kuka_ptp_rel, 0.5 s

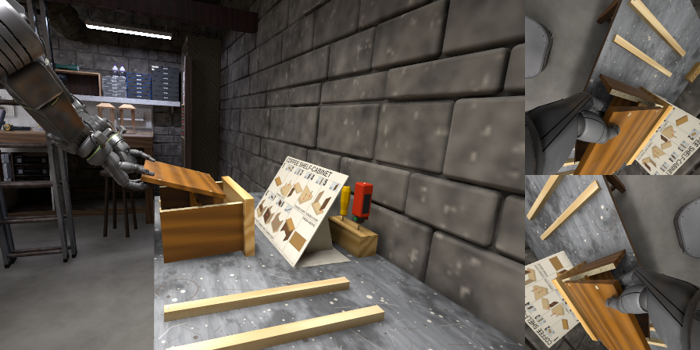R joints 63 48 -117 121 -14 -61 -86, 464 -127 251, 93 36 -2, 2 -10 -99, 7, tips 14 45 103, 17 66 105, 3 63 105, -10 60 102, -23 61 91. L joints 20 45 -67 120 -11 -56 -120, 464 105 249, 93 -36 -1, -2 -8 100, 7, tips 13 -41 103, 17 -62 105, 4 -61 106, -10 -57 102, -23 -74 92. Torso joints 931. Base. Camera 485 -951 406, 34 92 -19, 94 -33 5

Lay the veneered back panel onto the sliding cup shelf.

R: PTP_REL {A1 -3.51, A2 -1.92, A3 -0.03, A4 -5.19, A5 -3.63, A6 1.78, A7 2.65}
R: GRIP(0.0)
R: SET_ring({ring_x -0.4, ring_y -1.6, ring_z -0.4})
L: PTP_REL {A1 -1.64, A2 -1.73, A3 -0.55, A4 -5.91, A5 -3.77, A6 4.99, A7 2.33}
L: GRIP(0.0)
